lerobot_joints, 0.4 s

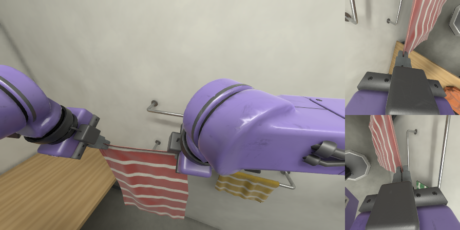R joints 155 35 83 121 -34 -93 30, 348 -23 1335, 55 17 -82, 84 -14 53, 6. L joints 154 65 78 127 -29 -112 0, 379 198 1338, 52 -9 -85, -83 14 -53, 2. Torso joints 831. Base. Head 0 30. Camera 140 -1 1572, 87 0 -50, 0 -100 0
{"right_j1.pos": 154.6, "right_j2.pos": 34.8, "right_j3.pos": 83.4, "right_j4.pos": 121.0, "right_j5.pos": -33.8, "right_j6.pos": -92.5, "right_j7.pos": 29.6, "right_grip.pos": 7, "left_j1.pos": 154.2, "left_j2.pos": 64.8, "left_j3.pos": 78.4, "left_j4.pos": 126.5, "left_j5.pos": -29.5, "left_j6.pos": -111.7, "left_j7.pos": -0.2, "left_grip.pos": 2, "t1.pos": 830.8, "forward.pos": 0.0, "left.pos": 0.0, "turn_left.pos": 0.0, "pan.pos": 0.1, "tilt.pos": 30.1}

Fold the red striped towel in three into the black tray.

{"right_j1.pos": 154.6, "right_j2.pos": 34.4, "right_j3.pos": 83.4, "right_j4.pos": 120.7, "right_j5.pos": -33.8, "right_j6.pos": -92.5, "right_j7.pos": 29.7, "right_grip.pos": 5, "left_j1.pos": 154.2, "left_j2.pos": 65.1, "left_j3.pos": 78.4, "left_j4.pos": 126.6, "left_j5.pos": -29.4, "left_j6.pos": -111.9, "left_j7.pos": -0.2, "left_grip.pos": 0, "t1.pos": 830.8, "forward.pos": 40.9, "left.pos": 3.6, "turn_left.pos": 10.6, "pan.pos": 0.2, "tilt.pos": 30.1}
